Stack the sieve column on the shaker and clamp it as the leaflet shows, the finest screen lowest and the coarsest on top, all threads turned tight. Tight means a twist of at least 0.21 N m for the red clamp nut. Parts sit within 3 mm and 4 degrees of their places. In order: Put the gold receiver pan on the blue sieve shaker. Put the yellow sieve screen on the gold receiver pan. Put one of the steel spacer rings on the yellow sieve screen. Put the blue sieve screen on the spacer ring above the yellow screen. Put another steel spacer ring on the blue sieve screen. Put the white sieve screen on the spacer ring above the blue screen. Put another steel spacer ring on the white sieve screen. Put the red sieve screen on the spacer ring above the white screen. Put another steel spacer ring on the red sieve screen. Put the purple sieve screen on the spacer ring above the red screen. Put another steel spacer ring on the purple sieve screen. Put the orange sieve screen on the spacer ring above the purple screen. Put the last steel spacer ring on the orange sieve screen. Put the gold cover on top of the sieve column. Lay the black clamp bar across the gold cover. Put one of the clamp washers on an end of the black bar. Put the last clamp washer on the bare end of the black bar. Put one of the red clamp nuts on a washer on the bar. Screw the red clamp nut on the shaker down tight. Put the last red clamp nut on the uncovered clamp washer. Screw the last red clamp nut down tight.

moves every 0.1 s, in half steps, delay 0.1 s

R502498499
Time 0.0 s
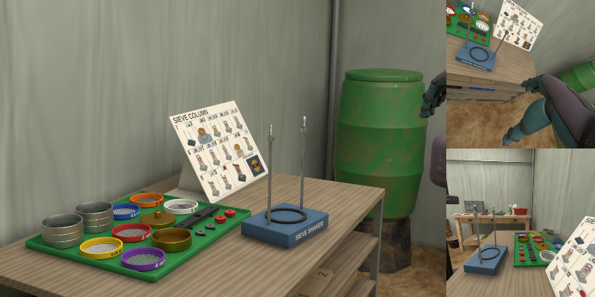C513 R627554565500600500447500585096t515488623i521606624m504606625r487607622l472604602e587450504

R502492499
R502482499
R502468499
R503454498
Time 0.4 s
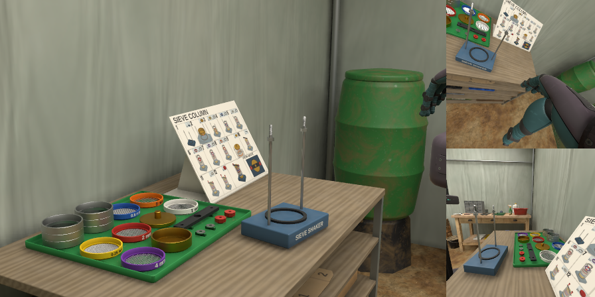C513 R628552565500600500447500585096t515488623i521606624m504606625r487607622l472604602e588448503

R502454499
R500462497
R500478497
hold
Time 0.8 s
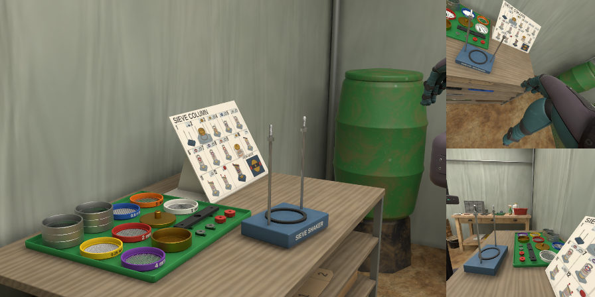C513 R627546565500600500447500585096t515488623i521606624m504606625r487607622l472604602e588445498

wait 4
R503498498
R505498496
hold
hold
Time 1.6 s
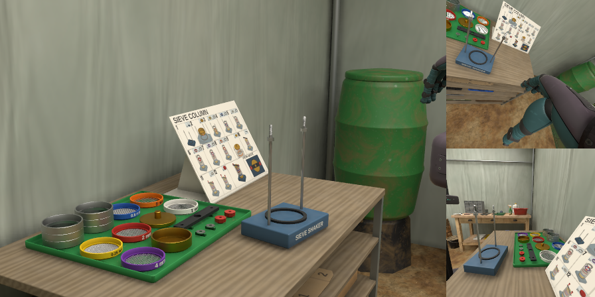C513 R628545565500600500447500585096t515488623i521606624m504606625r487607622l472604602e588445498

hold
hold
B503499504
B511496515
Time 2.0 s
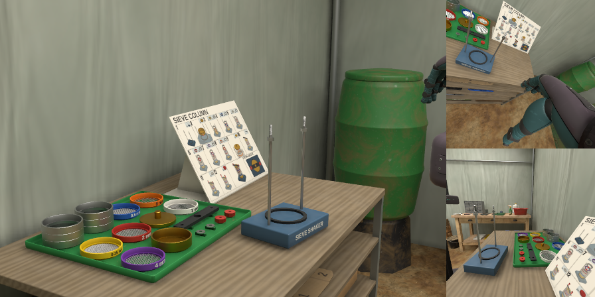C513 R628545564500600500447500585096t515488623i521606624m504606625r487607622l472604602e588445498

B522493530
B533490544
B543488556
B549486564
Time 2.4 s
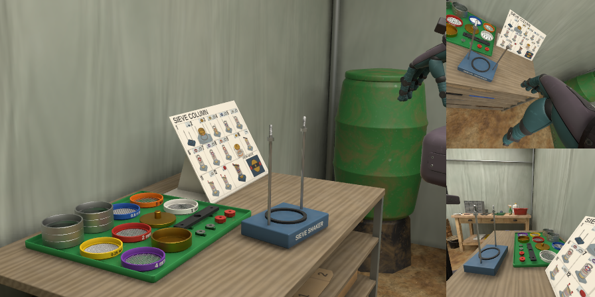C513 R610545576500600500437500577096t515488623i521606624m504606625r487607622l472604602e579445505

B553486570
B554486572
B554486572
B550486567
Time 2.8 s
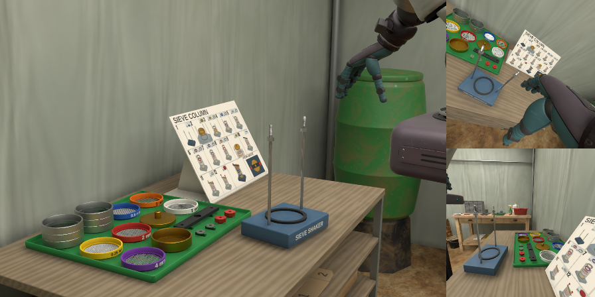C513 R574545591500600500422500562096t515488623i521606624m504606625r487607622l472604602e560445515

B544488559
B536490549
B527492536
B516495522
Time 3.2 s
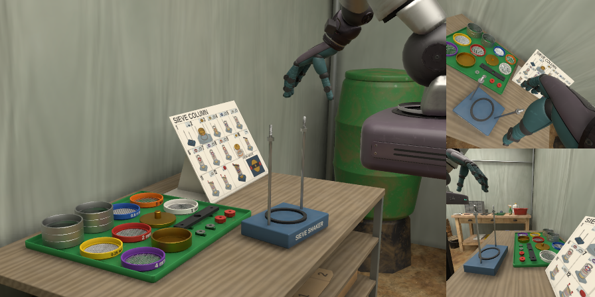C513 R548545597500600500413501549096t515488623i521606624m504606625r487607622l472604602e545445519

hold
hold
hold
hold
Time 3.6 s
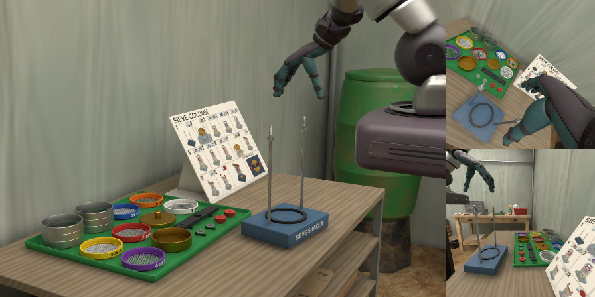C513 R547545596500600500412500548096t515488623i521606624m504606625r487607622l472604602e544445519

hold
hold
hold
hold
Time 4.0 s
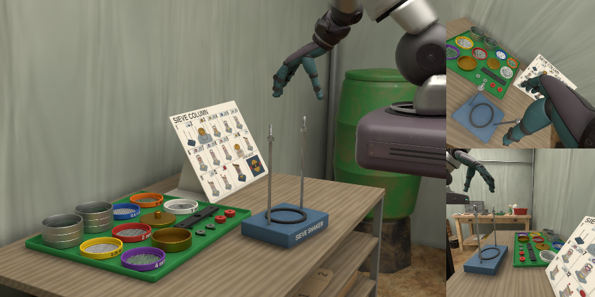C513 R546545597500600500412500548096t515488623i521606624m504606625r487607622l472604602e544445519

R503500498
R502510499e500512500
R502526499e500526500
R503544500e500544503
R503560500e496556505
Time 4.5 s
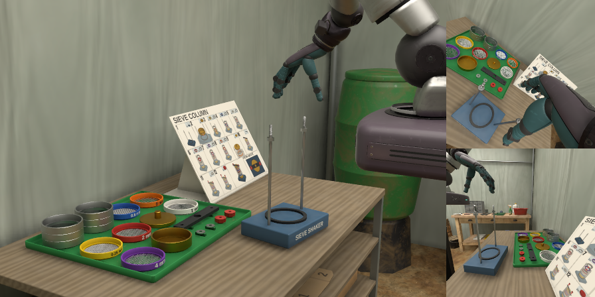C513 R546548597500600500412500548096t515488623i521606624m504606625r487607622l472604602e544448519

R503566500e495562506
R502564499e498560504
R502560499e498558501
R503556498e500556500
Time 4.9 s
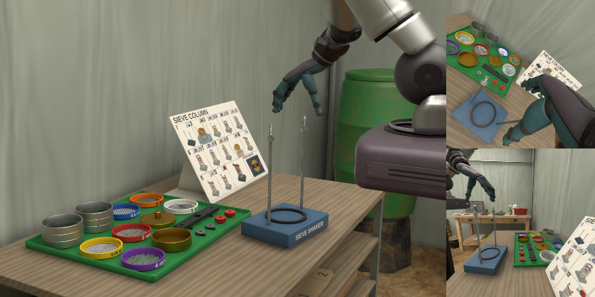C513 R546558597500600500412500548096t515488623i521606624m504606625r487607622l472604602e543458520

R503554498e500556500
R502552499e500554500
R502548499e500552497
R503538500e506548491
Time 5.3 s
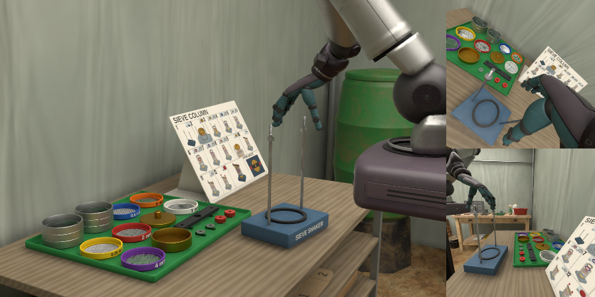C513 R546566597500600500412500548096t515488623i521606624m504606625r487607622l472604602e543465520

hold
hold
R502502499
hold
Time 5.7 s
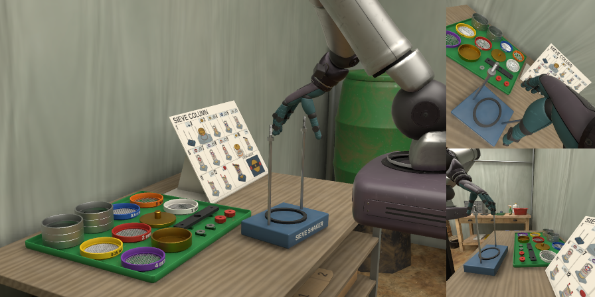C513 R546570597500600500412500548096t515488623i521606624m504606625r487607622l472604602e544471519

hold
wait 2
Rt500496499i500505498m500502499r500501500
Rt500488495i500514493m500509495r500506497l500502498
Rt499482489i500520487m500517489r500512493l499509494
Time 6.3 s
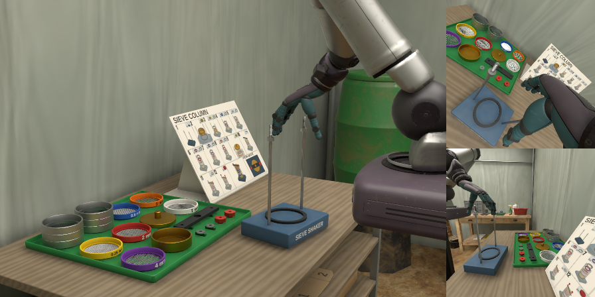C513 R546571597500600500412500548096t515486622i521609623m504608625r487608621l472604602e544471519

Rt501481486i500519485m500518487r500519486l499513490
Rt500487489m500511491r500514489l497518483
Rt498494494m500508493l498513487
Rr500506495
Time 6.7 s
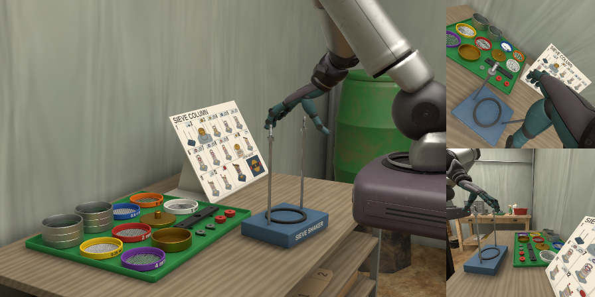C513 R546571597500600500412500548096t514464608i521629608m504627611r487626608l470621588e544471519

Rl499504495
R502498499t502504504i500492507m500493507r500493506l502492508
R492494493t502512509i500487510m500488510r500488510l502489511
R479490486t502512509i500486510m500488510r500488509l502488511
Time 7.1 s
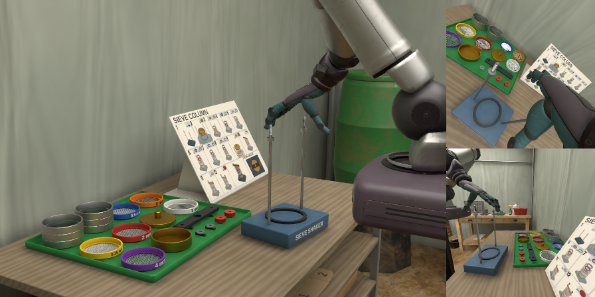C513 R546570596500600500412500548096t514469611i521623613m504623615r487623612l472615594e544471519

R453486470500496500500t501510506i500491506m500489507r500494504l500495504
R430488453500490500500i500495503m500494503r500495503
R411498434500482500500t500504502i500496502m500496502r500495503
R401512421500474500500t500504502
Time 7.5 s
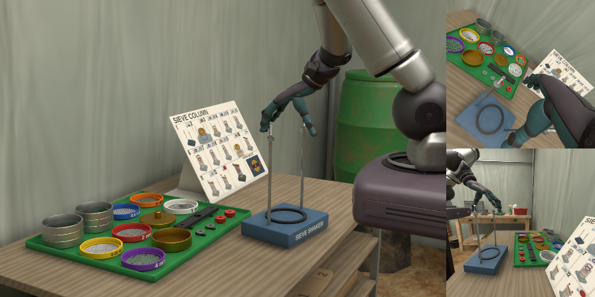C513 R536569590500600500410500544096t515479618i521613620m504613621r487614617l472608600e545469510

R399526418500470500500t500501501i500497501m500497501
R397538419500466500500t500512503i500489504m500493502
R399550425500466500500t500499500i500500501m500500501e468524474
R400562432501464502500t500510503i500497502m500498501e454536485
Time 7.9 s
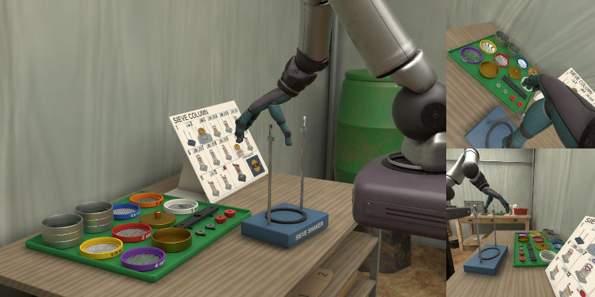C513 R519574578501600500404501528096t515487621i521606623m504609623r487612618l472608600e543470503

R398572444500466503500t500495499i500505498m500504499l499503498
R398578454500466503500
R399584465498466501500
R400588477498466501500l501500500
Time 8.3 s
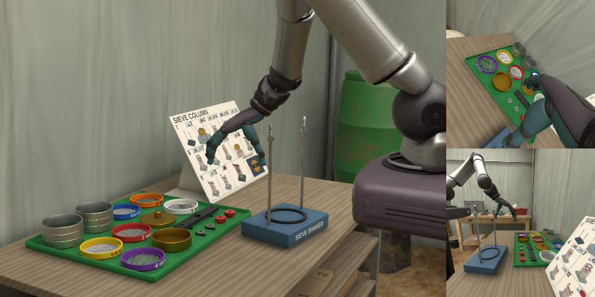C513 R505584570501600500401500512096t515483620i521610621m504612622r487612618l471610598e536476503

R400592487498464501500i500501500l500499500
R401596494500464503500
R403598500501464502500l500501499e431598539
R405598503501466502500l500502498e437602539
